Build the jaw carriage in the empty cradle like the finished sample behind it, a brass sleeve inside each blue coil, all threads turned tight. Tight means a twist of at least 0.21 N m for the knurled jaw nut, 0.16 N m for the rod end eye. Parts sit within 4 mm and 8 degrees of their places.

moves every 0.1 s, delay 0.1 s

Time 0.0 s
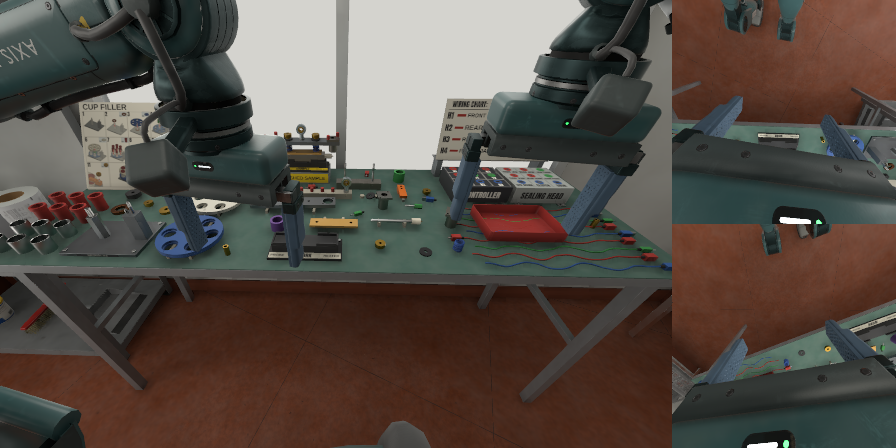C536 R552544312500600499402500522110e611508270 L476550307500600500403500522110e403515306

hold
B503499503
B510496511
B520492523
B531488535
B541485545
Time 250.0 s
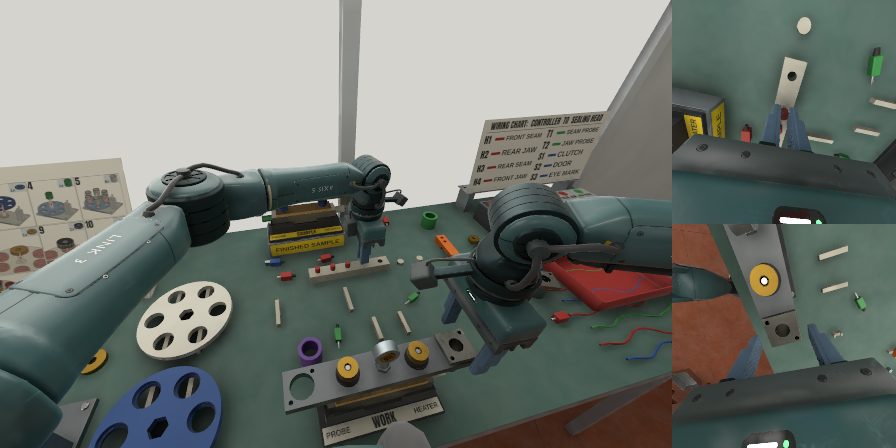C536 R550589301500600500486500599065e619526268 L519605363500600500522500403010e453542324

R551493505500530500500e526500461 L509459477499505500500
R550495507500530500500e520501465 L513467465499509500500
R548496511500530500500 L515475458500511500500
R546498515500531500500 L516478456500511500500
R544501518500531500500 L517482455500511500500
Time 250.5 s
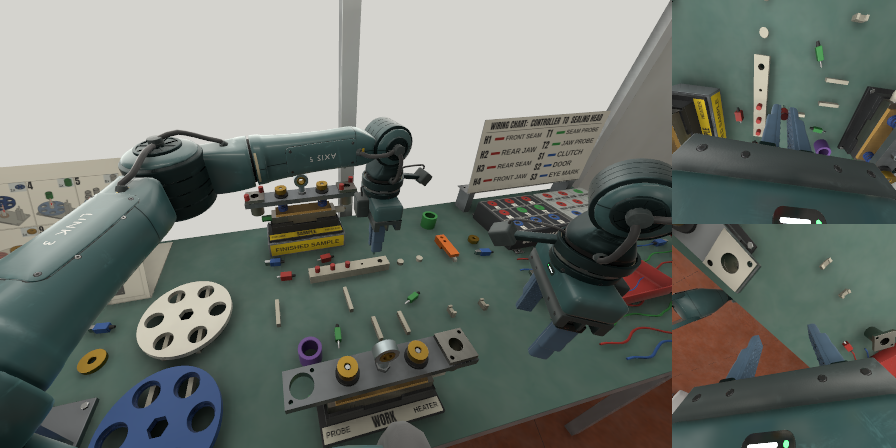C536 R578585306500600500545500589065e629527251 L525585345501600501507501400010e452533324

R541504521500530500500 L517485453499512501500
R538506525500530500500 L518488452499512500500
R536507529500530500500 L518491452500512500500e514490497
R532509533500530500500 L518496452500512500500
R530511536501530500500e492500519 L518499452499512500500
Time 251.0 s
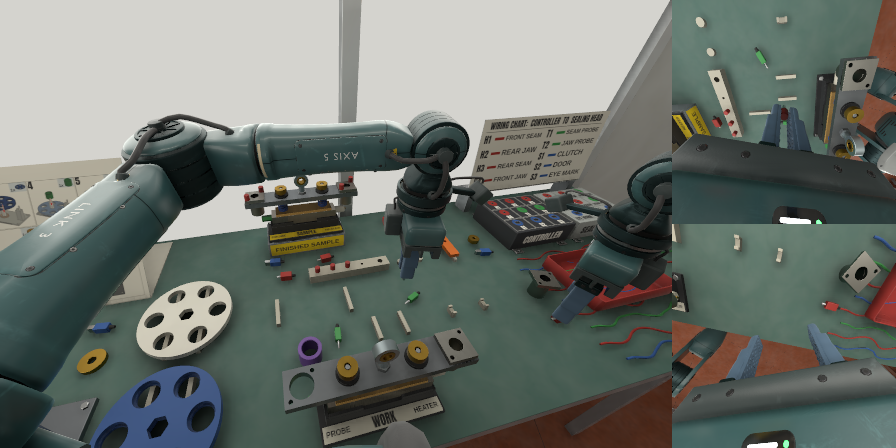C536 R598588320500600499586501551065e629529252 L534579320500600501485501401010e458528323

R528513540501530499500 L518503452499512500500
R525515543501530499500 L517507453500511500500
R522518544500529500500 L514508461500509500500
R519517545501527500500 L511506471499508500500
R514514538501522500500 L506503484
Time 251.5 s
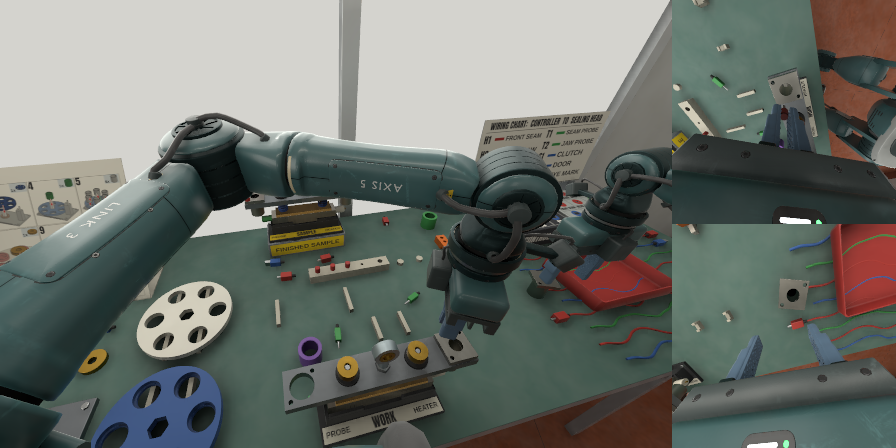C536 R611597340500600499600500504065e620533268 L541582299500600501468501405010e470529320

R510511528501516500500 L502501494
R505506515501509500500
hold
hold
L500500499
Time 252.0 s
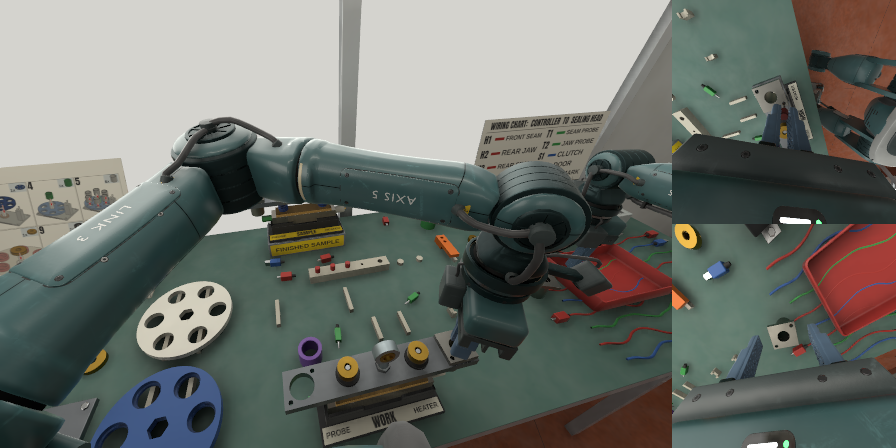C536 R614601349500600500599500484065e615535275 L542583296500600500465500406010e470529320

L500500500
hold
hold
R500500500500493500500 L500504500
R500500500500485499500 L500508500501500500500
R499500499500478499500 L500509499
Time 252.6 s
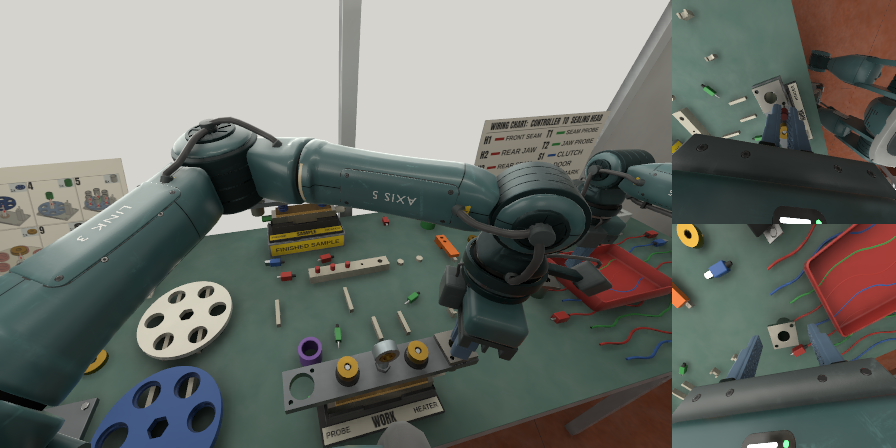C536 R614600349500600500600500491065e615535275 L542584296500600500466500406010e471530320

R498500498500474500500 L500508500
R499501497500472500500
R499501497500471500500
R499501497500471500500 L500500500
R499500497500471499500
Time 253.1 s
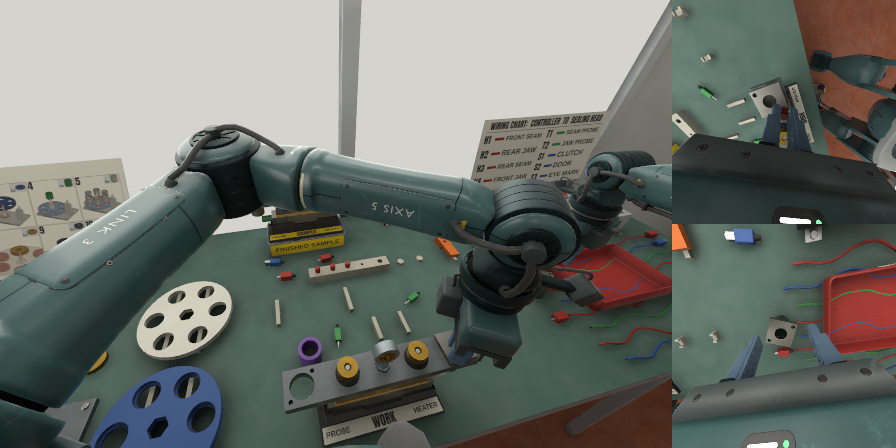C536 R614601348500600500592500539065e617536273 L542586296500600501465501406010e471531320

R499500498500471499500
R499500498500470500500
R499501497499471500500e501499498
R499501497499471499500
R499500498500471499500
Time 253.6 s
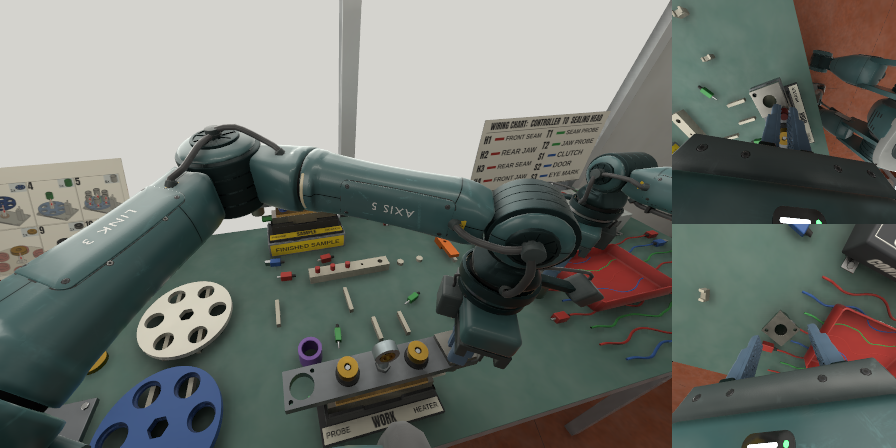C536 R613601347500600500554500584065e617536272 L542587296500600501465501406010e471531320

R499502498500472500500
R499508498500475500500
R499515498500479500500
R500519499500488500500
R500518500500496500500
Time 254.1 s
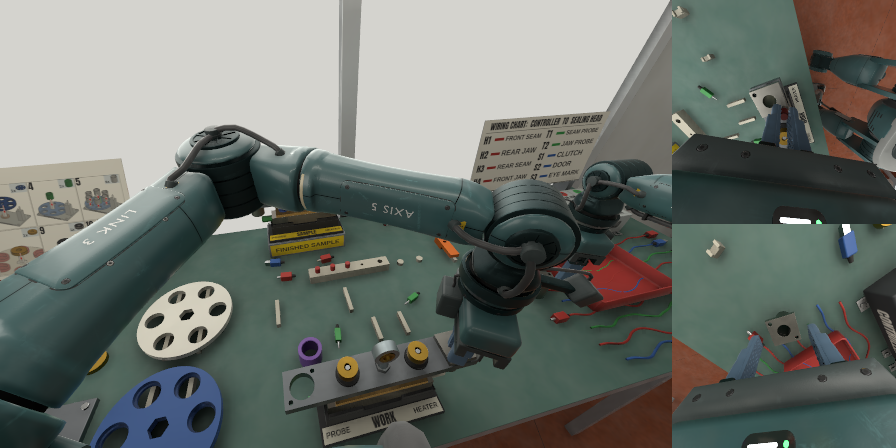C536 R613606346500600500517500599065e618539272 L542587296500600501465501406010e471531320

R500512500
hold
hold
R500500500
R500500500500500500460 L500501500
R500500500500500500460 L500504500
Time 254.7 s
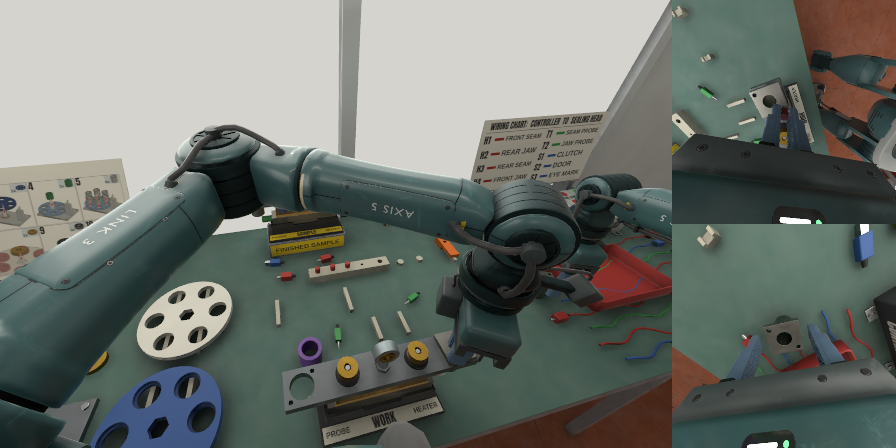C536 R613609346500600500516500599065e618540272 L542587296500600501465501406010e471531320

R500500500500500500460 L500508500
L500509500
R500500500500500500460 L500507500
R500500500500500500460
R500500500500500500460
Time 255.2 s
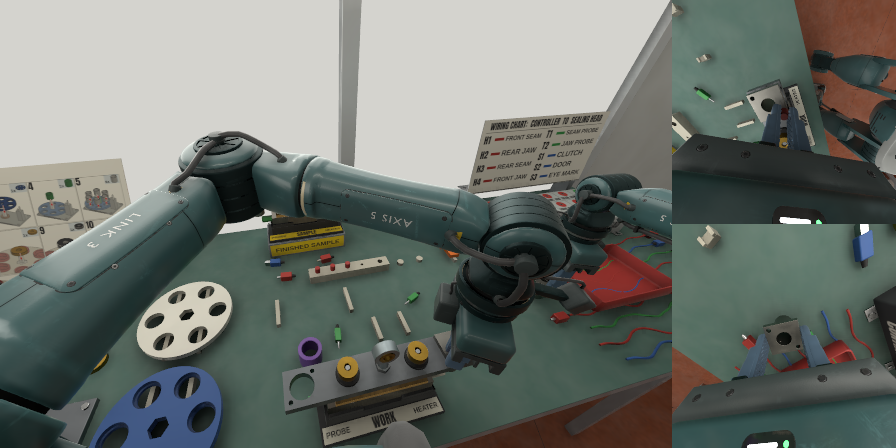C536 R613609346500600500516500599044e618540272 L542590296500600501465501406010e471533320

R500500500500500500490
R500500500500500500490
R500500500500500500490
hold
hold
L500502500500500500513
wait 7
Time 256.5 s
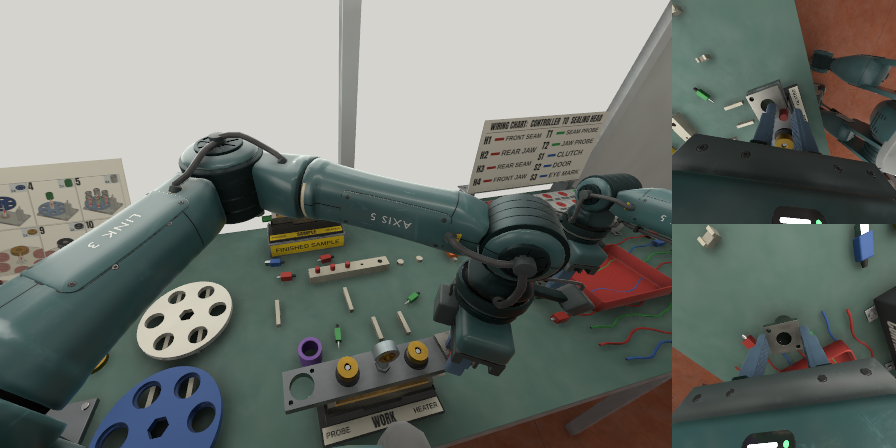C536 R613609346500600500516500599044e618540272 L542590296500600501465501406023e471533320

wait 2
L499488501
R500498500 L495476503500499500500
R500487500 L483475511500495500500
R499473500 L470482519500490500500
R493460500 L461490525500487500500
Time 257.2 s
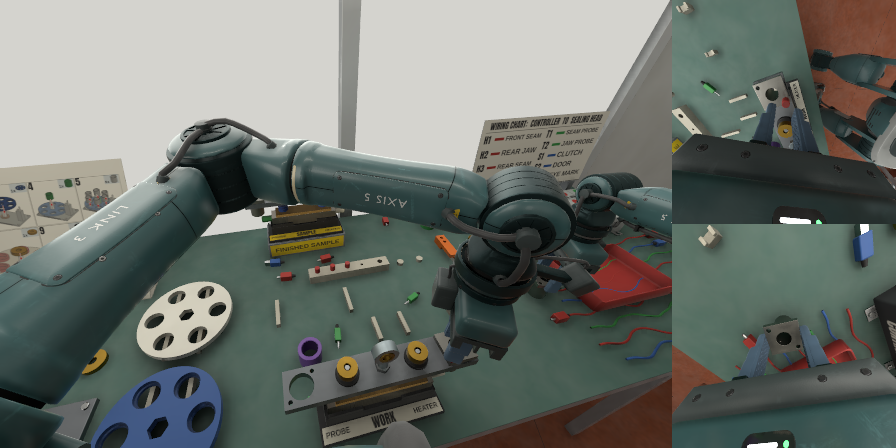C536 R613604346500600500516500599044e618538271 L536581300500600501472501404023e463529322

R485455499500499500500e500477497 L457497527500487500500
R470464498500497500500 L457501528500487500500
R455478497500496500500 L457502528499486500500
R447488496500496500500 L457501528499486500500
R447491495500496500500 L457501528500486501500
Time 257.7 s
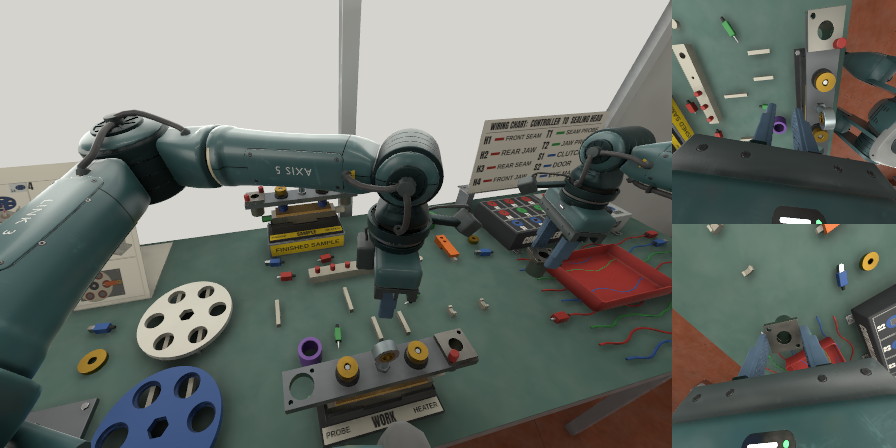C536 R598589345500600500512499599044e617530272 L515581314501600500495500400023e437530323

R447492494500496500500 L457501528500486501500
R447492493500496500500 L457502528500486500500
R447492490500496501500e487491511 L457501528500486500500
R448492487500496501500 L457501527500486501500
R449491485500495500500 L458501527500487501500
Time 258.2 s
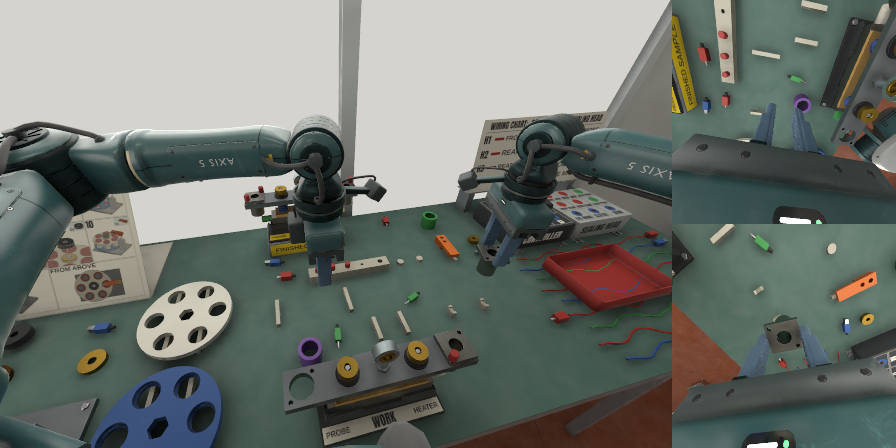C536 R567584340500600501504499600044e610526278 L490581330500600500523500403023e416532318

R449491484500495500500 L460501526500487500500
R449492482499495500500 L467501522500489500500
R450492479499496500500 L476500516501492500500
R452491477500496500500 L487500508
R453491475500496501500
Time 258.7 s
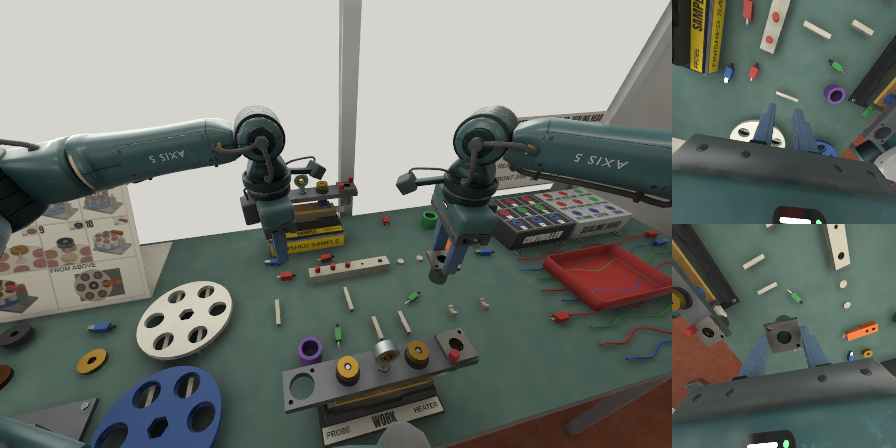C536 R541580330501600501496499600044e601522285 L475581340501600500539500408023e405533312

R454492473500495501500
R455492471500495500500e476488510
R456492469500495500500e475487509
R457491467500496500500
R459492466500496500500
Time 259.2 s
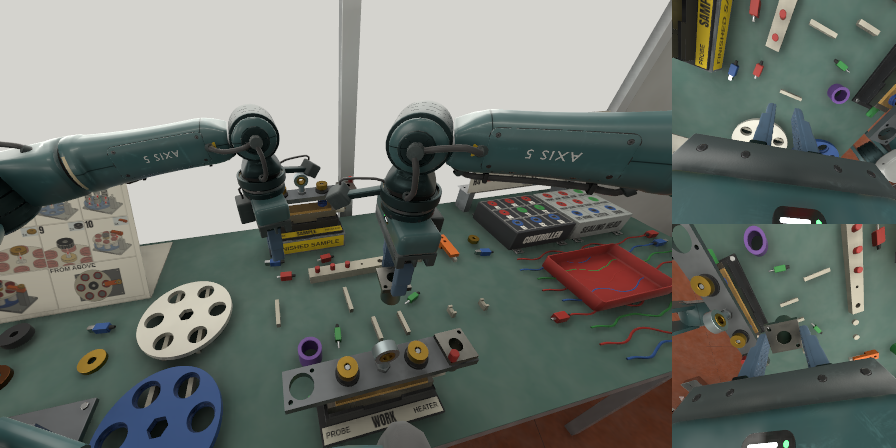C536 R519576316500600501488499599044e588516290 L475581340500600500539500408023e405533312

R461492464500496500500
R462492463499496501500
R463493462500496501500
R464498462500496500500
R467506465500496500500
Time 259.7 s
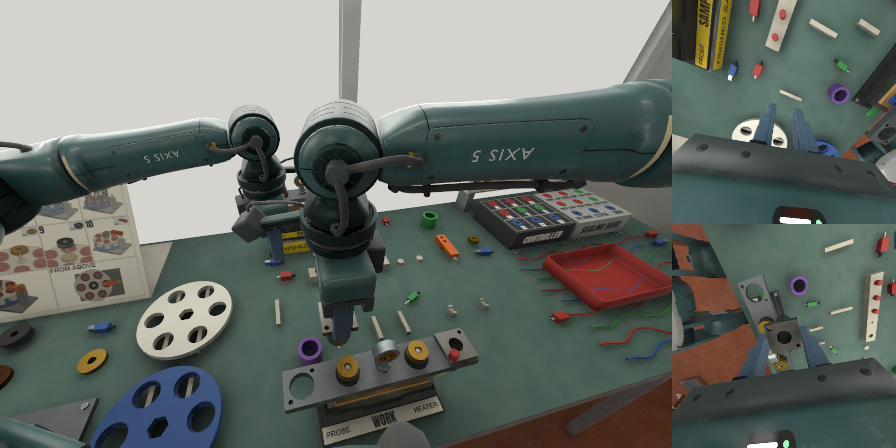C536 R496572294500600501480499598044e571512293 L475581340500600500539500408023e405533312

R478516477
R491523491500499500500
R499518498
R500507500
R500500500
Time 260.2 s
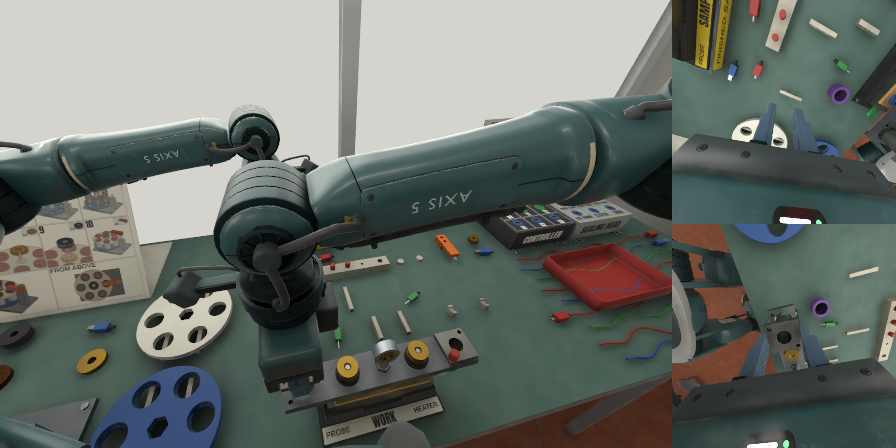C536 R491580288500600501478499597044e564514295 L475581340500600500539500408023e405533312

hold
hold
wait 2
R500501500499499501500
R500503500498499503500
R500505500
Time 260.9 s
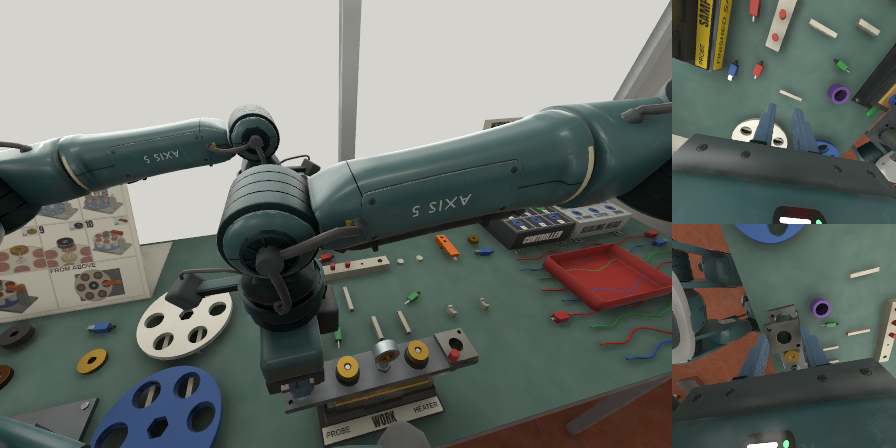C536 R490581288498600500477500597044e566515295 L475581340501600501539500408023e405533312

R500506500
hold
R500501500
hold
hold
R500511501e499502501
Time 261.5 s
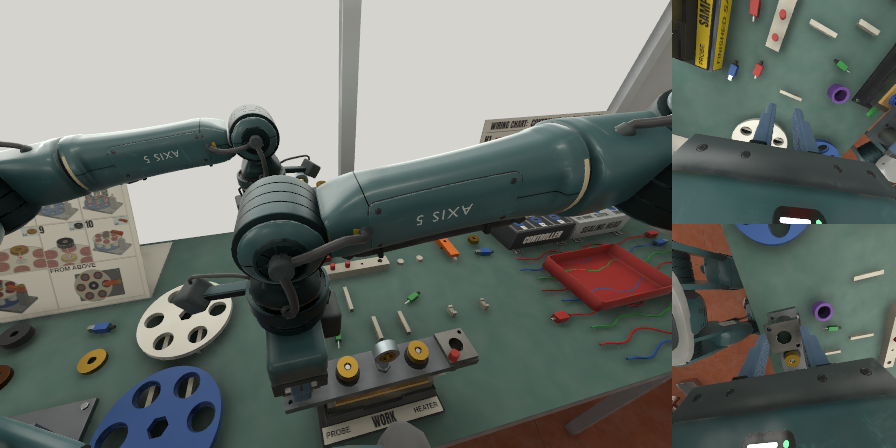C536 R490582288497600499477500597044e566516296 L475581340500600500539500408023e405533312

R500522501e497506502
R500523500
R500517500
R500509500
hold
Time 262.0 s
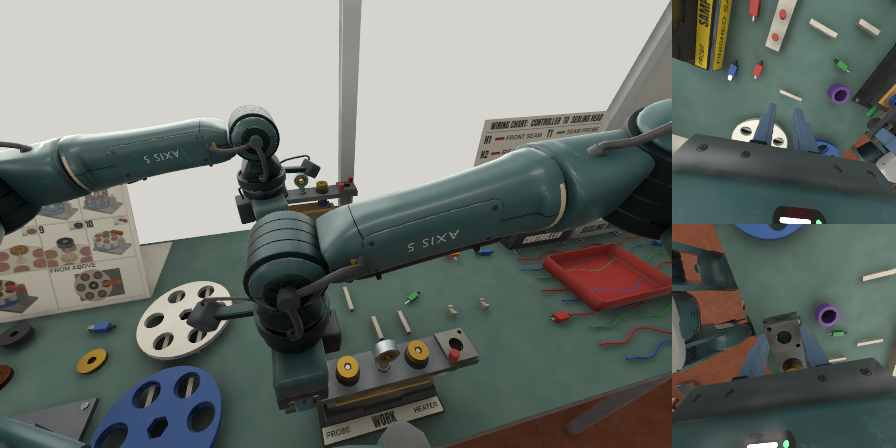C536 R490592288497600499477500597044e565520297 L475581340500600500539500408023e405533312

hold
R500501500500500500512
hold
hold
hold
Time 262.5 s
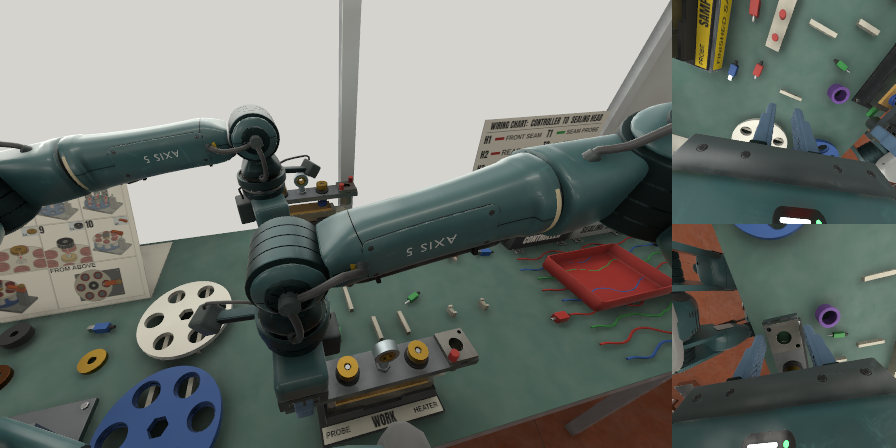C536 R490592288497600499477500597056e565520297 L475581340500600500539500408023e405533312

hold
hold
R500493500
R500486499
R500483500
R500486500
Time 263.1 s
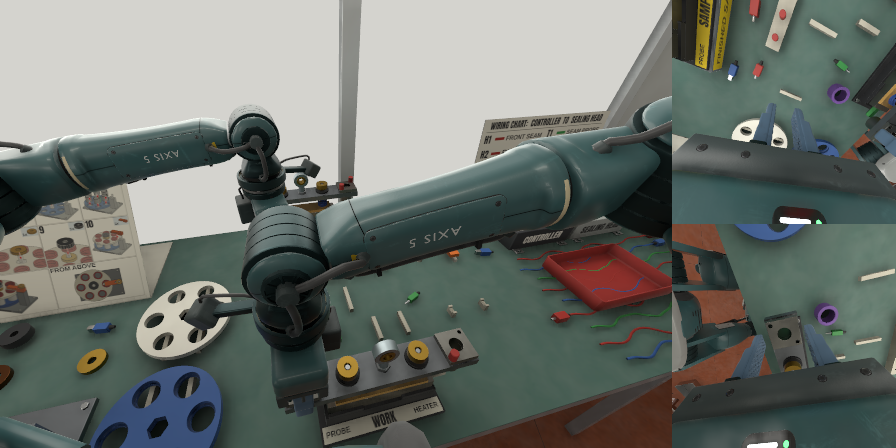C536 R490587288497600499477500597056e565518296 L475581340500600501539500408023e405533312

R500492500
R500497500
hold
hold
B499502502
B498508508
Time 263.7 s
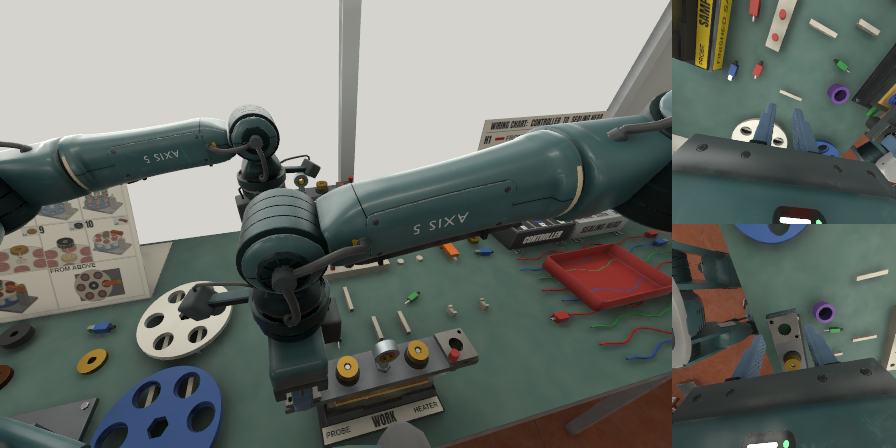C536 R490585288497600499477500597056e565517296 L475581340500600500539500408023e405533312

B497516517
B495524525
B494528530
B494530532
B494529530
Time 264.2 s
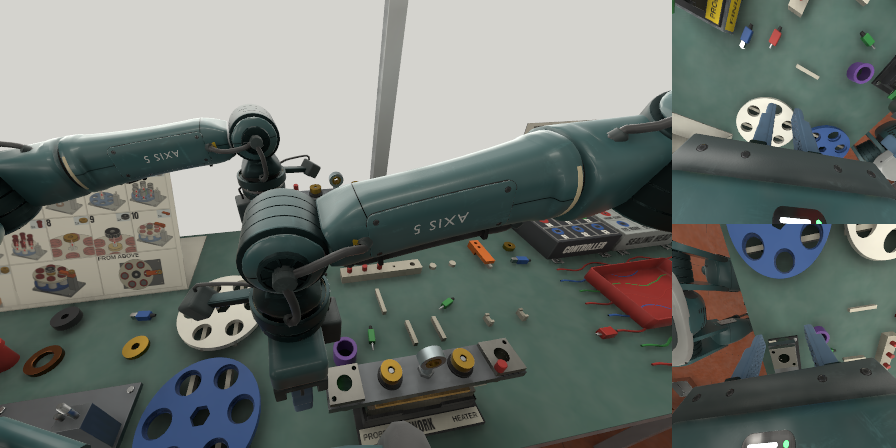C536 R491585288497600499477500597056e566517296 L475581340500600501539500408023e405533312

B495525526
B496517519
B498509510
hold
hold
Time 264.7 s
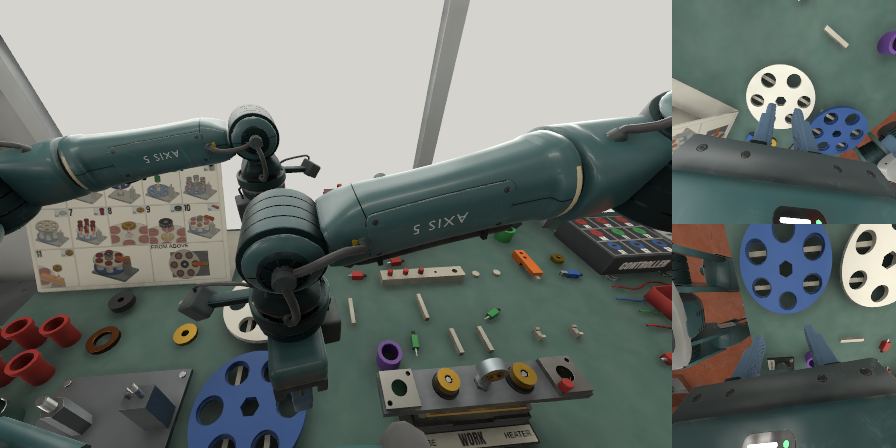C536 R491585288498600499477500597056e566517296 L475581340501600501539500408023e405533312

hold
hold
hold
R512499505500505500473
R525498510500510500500
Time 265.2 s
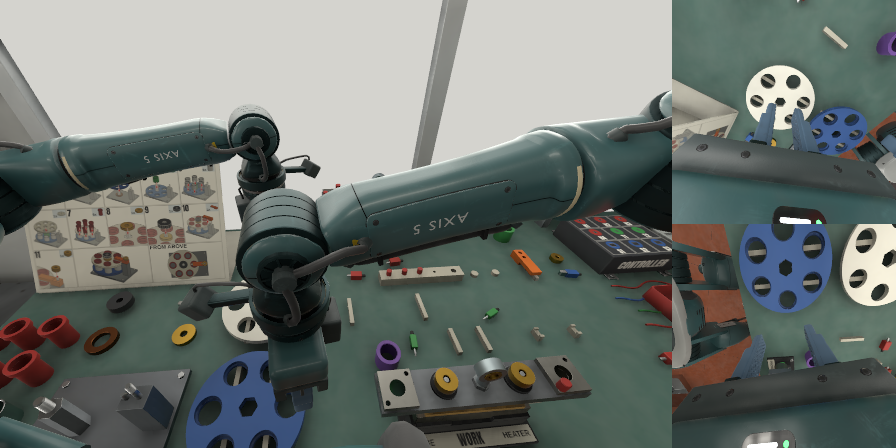C536 R494585290497600499481500598050e568517296 L475581340501600500539500408023e405533312

R538496515500514500500
R545496518500517500500
R547497521500519499500
R547498524500520499500
R545500527500520499500
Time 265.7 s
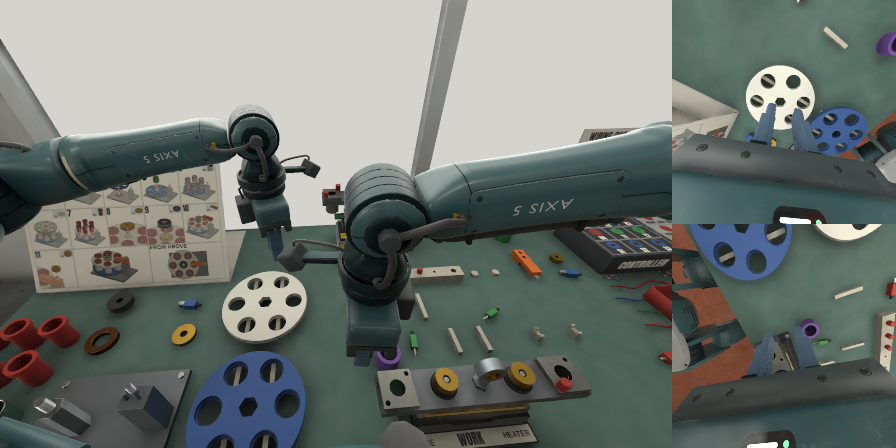C536 R515583299498600500511500599029e590516289 L475581340501600501539500408023e405533312

R543502530500521499500
R539505534500521500500
R536507538500521500500e518505490
R533509540500521499500
R529511542500521499500
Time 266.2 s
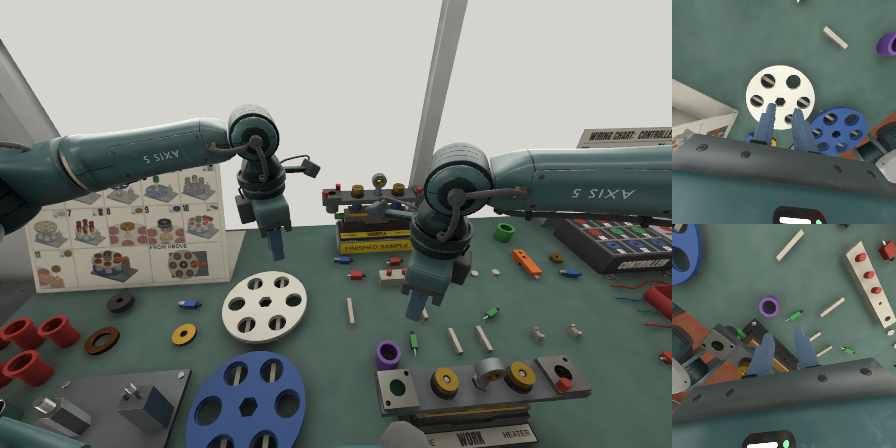C536 R535586317499600500548500588029e602519283 L475581340500600501539500408023e405533312

R525514544500521499500
R521515545500520500500
R517516546500519500500
R513518548500519500500
R510519548501518499500
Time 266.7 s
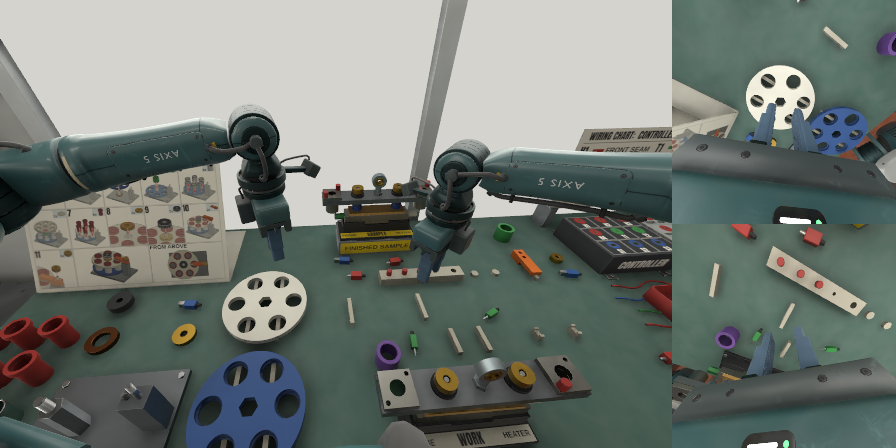C536 R547596344499600499579501562029e597527288 L475581340500600501539500408023e405533312

R508518547501517499500
R506515539501514500500
R503512529501510500500
R501507517501506500500
R499502507
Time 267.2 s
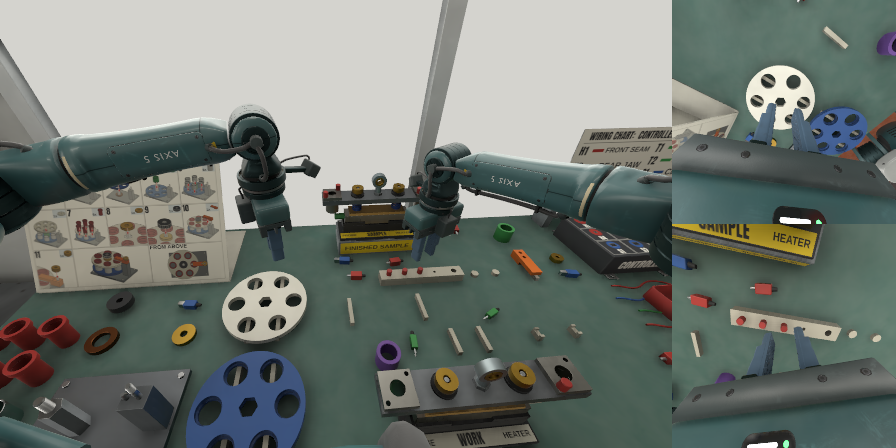C536 R550603359500600499589500545029e585534294 L475581340500600501539500408023e405533312

hold
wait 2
R500500500
hold
hold
R501500494
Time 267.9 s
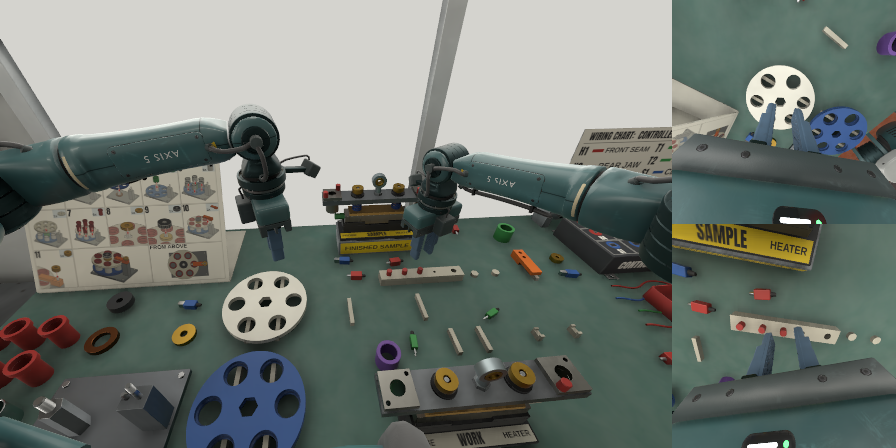C536 R549602360500600500589500545029e585534295 L475581340500600501539500408023e405533312

R502502488
R502512491
R501523497
R500527500
R500522500e496507502
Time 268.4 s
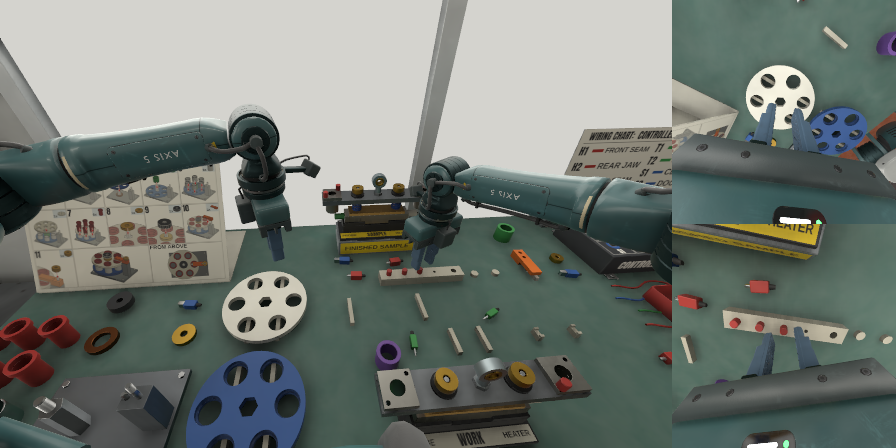C536 R550611356500600500589500545029e588537294 L475581340500600500539500408023e405533312

R500512500e497504502
Re499502501
R499501500
hold
hold
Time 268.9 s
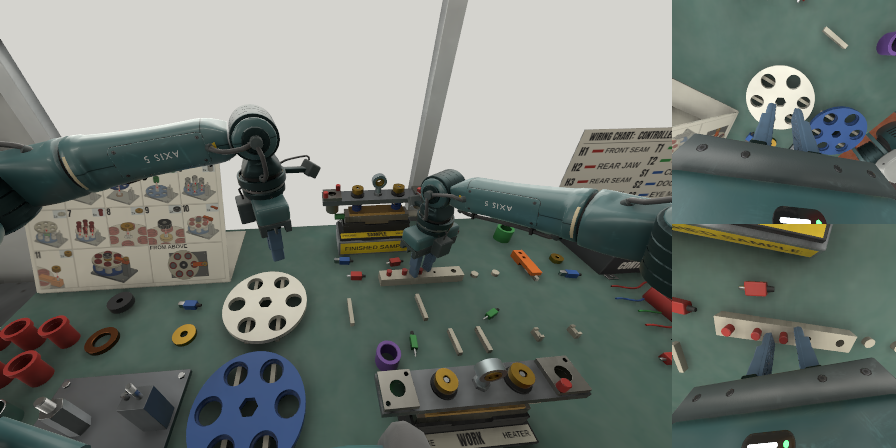C536 R550614356500600500589500545029e587538294 L475581340500600501539500408023e405533312

hold
R500500500500500500472
hold
hold
hold
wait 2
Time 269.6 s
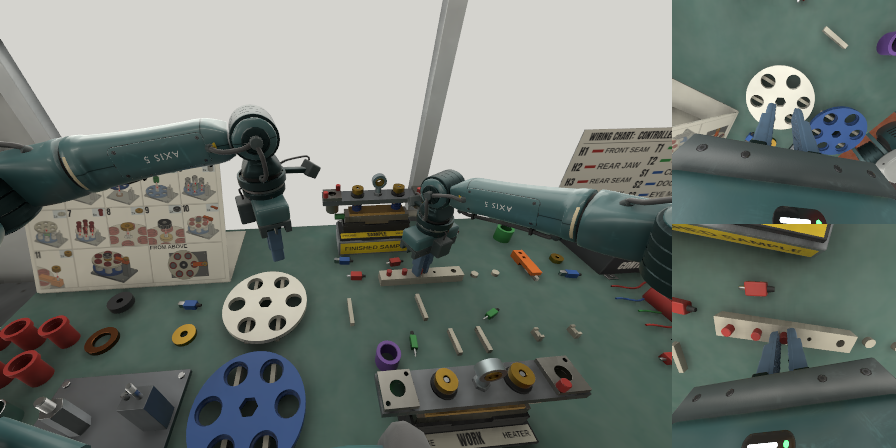C536 R550614356500600500589500545011e587538294 L475581340500600501539500408023e405533312

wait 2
R500487500
R501473498 L502501500500500500505
R506463488500499500500 L511504503500502500500
R511461477500498500500 L523508506500504500500
R517463468499497500500 L535512509500505500500
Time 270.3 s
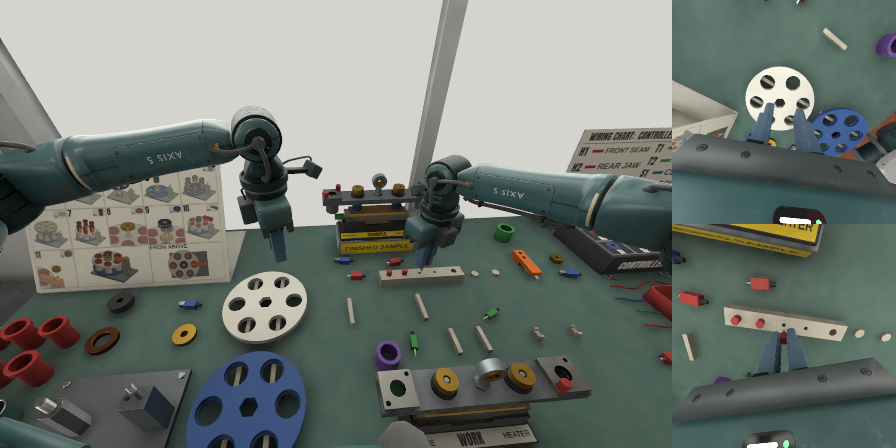C536 R552602353500600500589500546011e594530290 L478583341501600500537500407028e409534315

R520469461499496500500 L543514511500506500500
R522474457499496500500 L547515512500507500500
R523478455499496500500 L547516512500507500500
R524481454499496500500e535487463 L547516513501508500500
R524485453499496501500e533489460 L547516513501508500500
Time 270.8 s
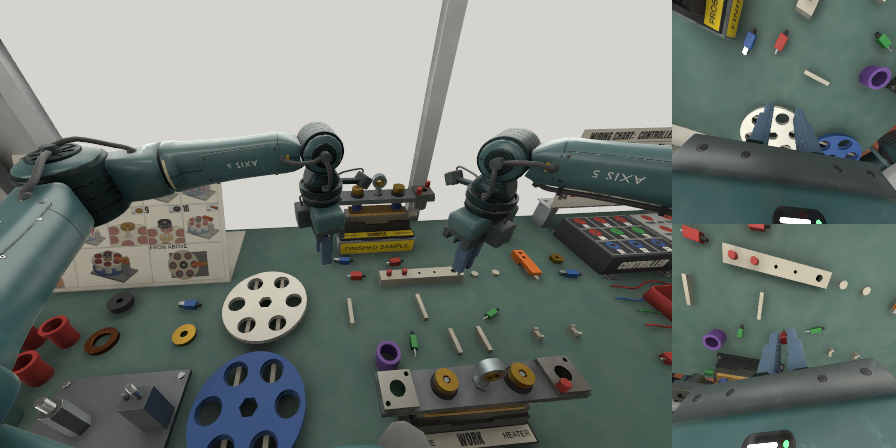C536 R562587332500600500585500552011e613521274 L501590347500600500526500403028e432537323

R524489452499495501500e532496458 L547516512500507500500
R525493451499495500500 L547516512500507500500
R525498451499495500500 L547516512501507499500
R525502452499496500500 L545515512501507499500
R521504460499497500500 L536512510501506500500
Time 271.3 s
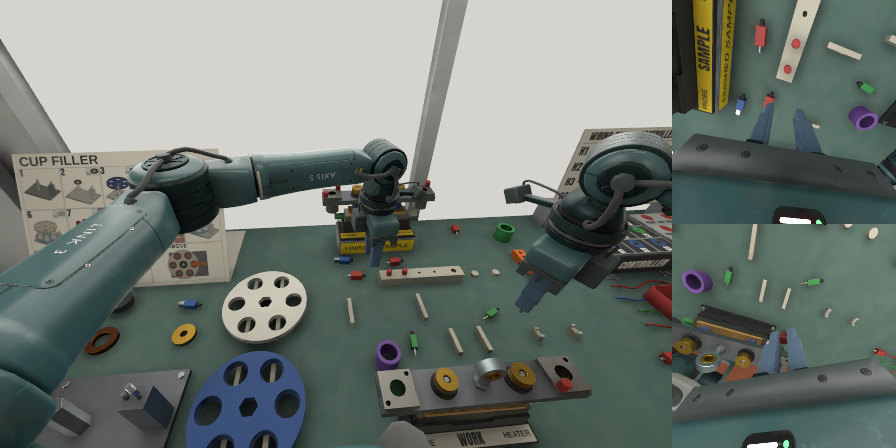C536 R575582307499600500580501559011e629522250 L526599353500600500513500401028e459542323

R516504469500497500500 L526509508500504500500
R509503483 L513504505
R503501493 L504501502
hold
hold
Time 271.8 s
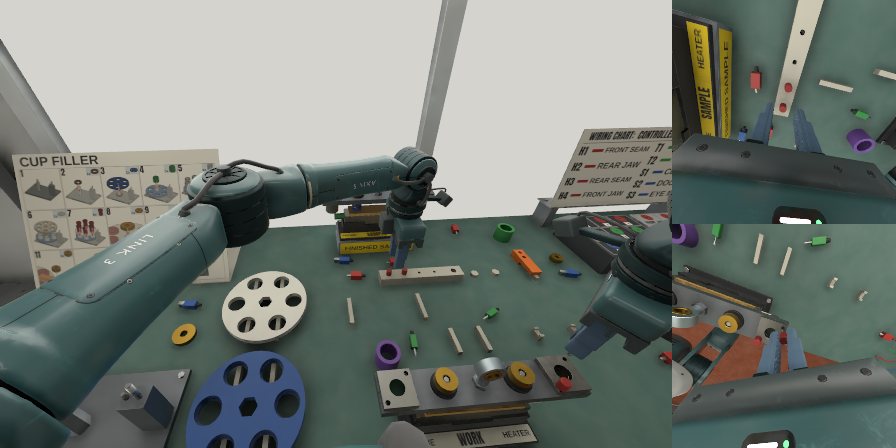C536 R581583296499600500579501562011e633525241 L536602356500600500508500400028e469543321

L500500500
hold
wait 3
R500504500499500499500 L494511499
R499508499 L489521497
R499508499 L491525498
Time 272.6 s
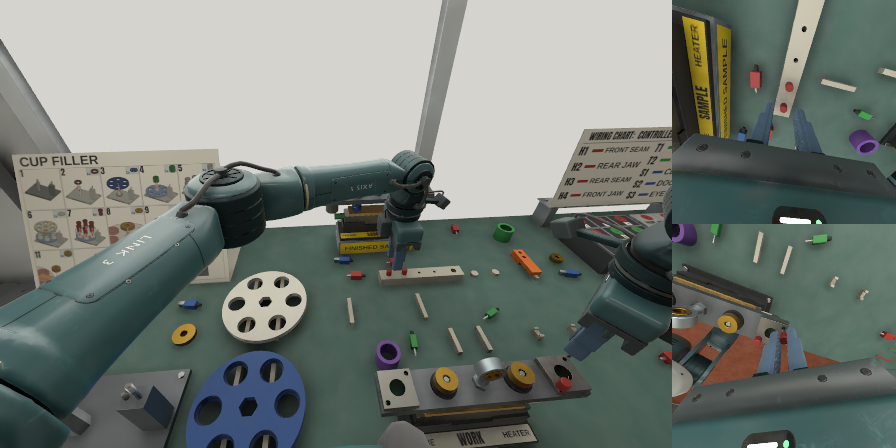C536 R580585295500600499579501562011e632526242 L533606355500600500508500400028e466545322

R500506499 L497521499
R501504500 L500513499
R500502500 L500505500
hold
hold
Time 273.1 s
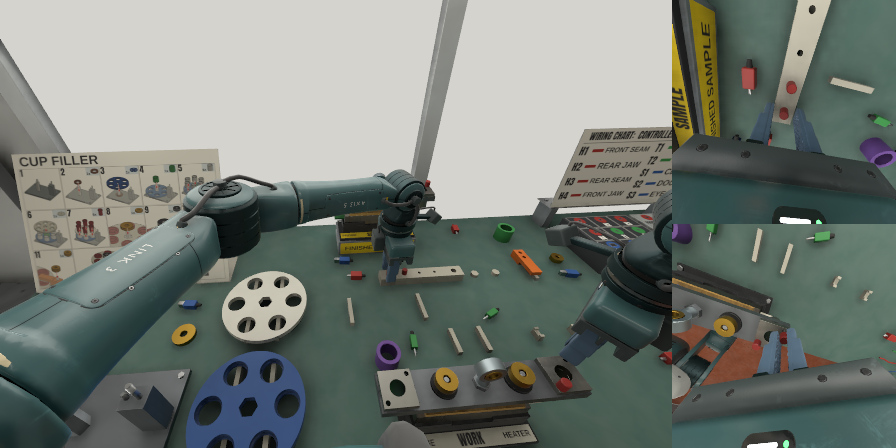C536 R580587295500600499579500562011e632526242 L533612355500600500508500400028e465548322

R500504500 L500500500500500500472
R500508500
R500509500
R500507500
hold
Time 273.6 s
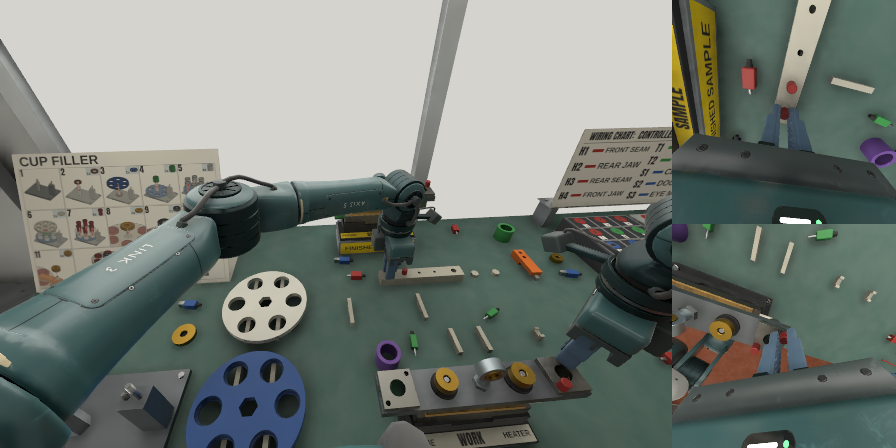C536 R580590295500600499579501562011e632527242 L533612355500600500508500400010e465548322

hold
R500501500500500500512
hold
hold
hold
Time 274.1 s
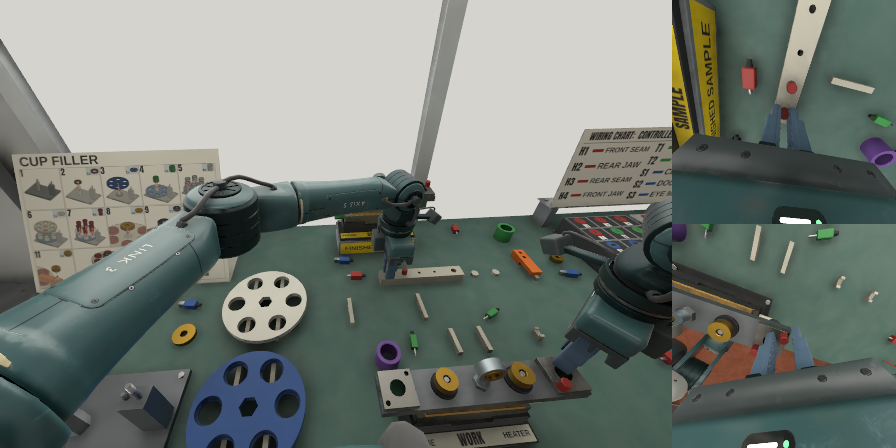C536 R580590295500600499579501562023e633528242 L533612355500600500508500400010e465548322

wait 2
R500490500e499493499 L500488500
R501481500 L500474499
R507477499500504500500 L500461495501501500500
R513480498500508500500 L499456489500503500500
R517488499500510500500 L498459476500506500500
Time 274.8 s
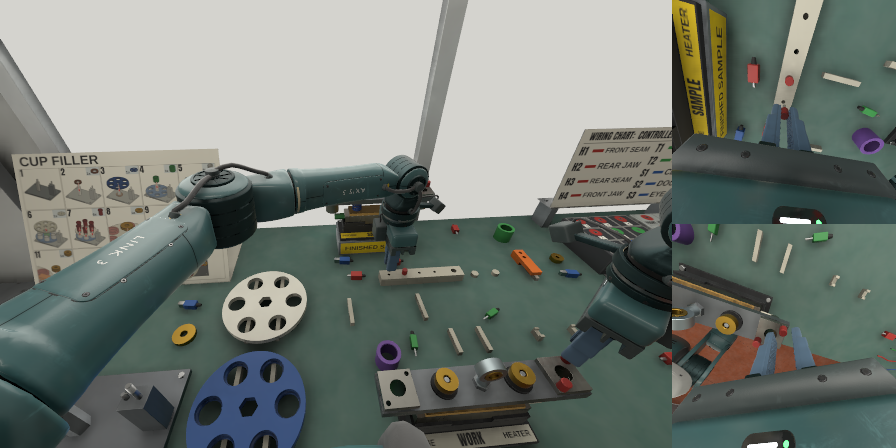C536 R582583295500600499581500559023e633525239 L533600354500600501507501400010e463541323

R517497499500509500500 L497467463500509500500
R511501499500506500500 L496474456500511500500
L495478453500511501500
L495482451499511501500
R500500500 L495485450499511500500
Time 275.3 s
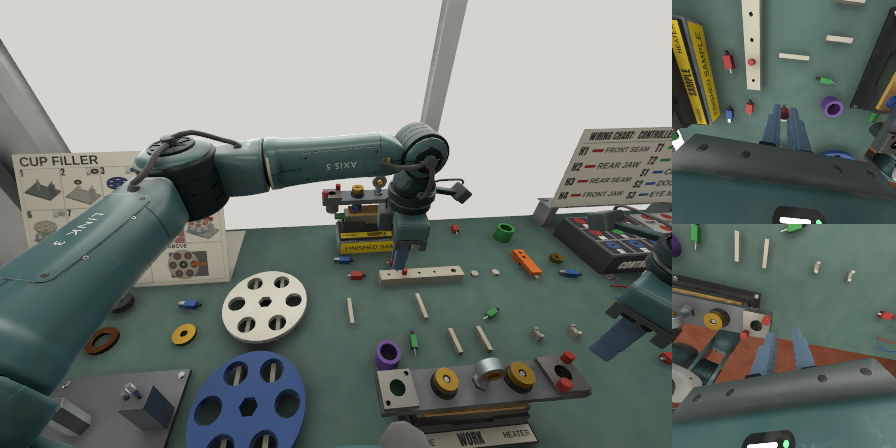C536 R588581295500600499587500550023e634526235 L530585333500600502489502401010e455533324

L495489450500512500500
L495492448500513500500
L496496448499512501500
L496499448499512500500
L496503448500512500500e509497499
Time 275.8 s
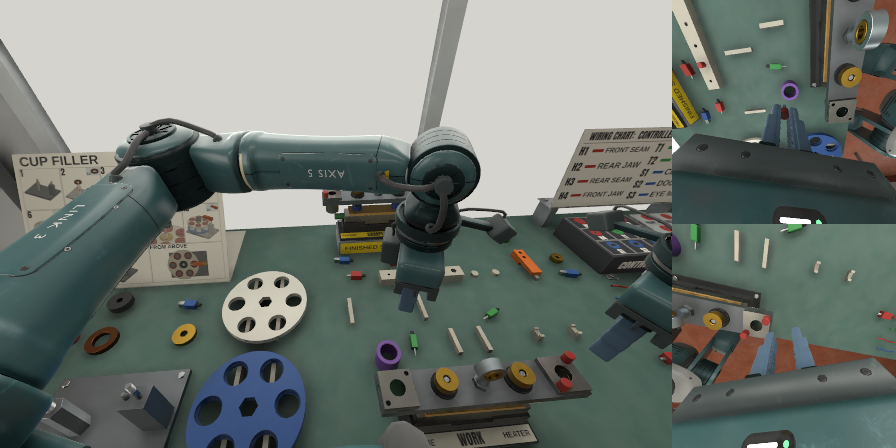C536 R588581295500600499587500550023e634526235 L527580303500600501466501406010e454531324

L496506451500512500500e513497498
L496507459500510501500
L497505469499507500500
L498503483499504500500
L500501493
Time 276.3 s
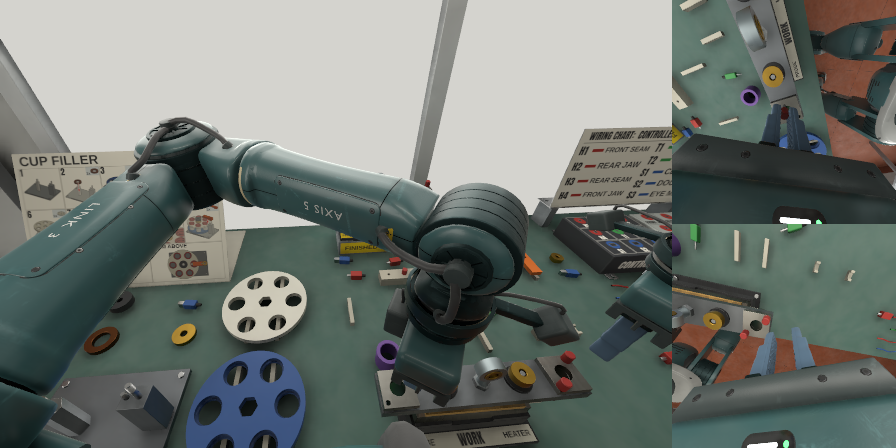C536 R588581295500600499587500550023e634526235 L525582284501600501452502412010e460530323

hold
L500500500
hold
hold
hold
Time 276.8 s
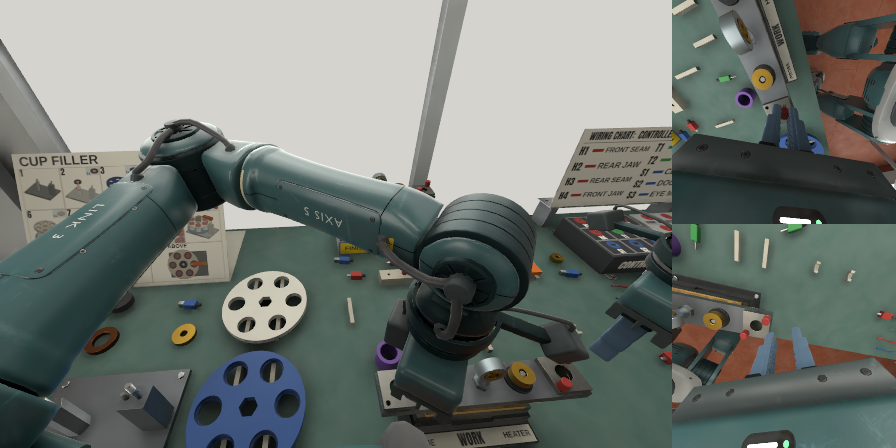C536 R588581295500600499587500550023e634526235 L525583284500600501451501413010e461530323

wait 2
L492501499
L484502497
L481502497
L484502497499500500500
L490504498
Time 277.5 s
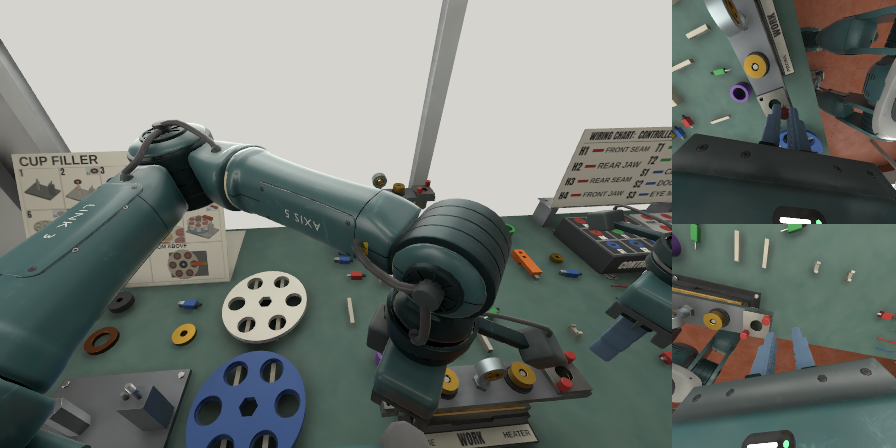C536 R588581295500600499587500550023e634526235 L518583283501600501451501413010e455531324

L497505500
L500506500
L501507500
hold
hold
